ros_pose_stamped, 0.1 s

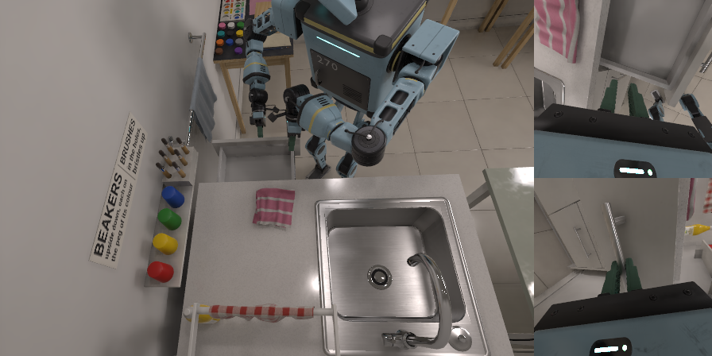R 372 -205 803, 67 61 -42, 32 27 91, 12. L 392 6 981, 37 15 -92, -67 -64 -37, 20. Base. Camera 858 438 1975, -27 -37 -89, -66 75 -11
right_pose: {position: {x: 0.3722, y: -0.2049, z: 0.8031}, orientation: {x: 0.346, y: 0.768, z: 0.494, w: 0.217}}
right_gripper: {position: 0.0118}
left_pose: {position: {x: 0.3919, y: 0.0060, z: 0.9812}, orientation: {x: -0.894, y: 0.399, z: -0.143, w: 0.145}}
left_gripper: {position: 0.0203}
base: {forward: 0.0000, left: 0.0000, turn_left: 0.000}

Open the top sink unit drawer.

right_pose: {position: {x: 0.3659, y: -0.2137, z: 0.8031}, orientation: {x: 0.345, y: 0.768, z: 0.494, w: 0.218}}
right_gripper: {position: 0.0078}
left_pose: {position: {x: 0.3919, y: 0.0058, z: 0.9812}, orientation: {x: -0.894, y: 0.398, z: -0.143, w: 0.145}}
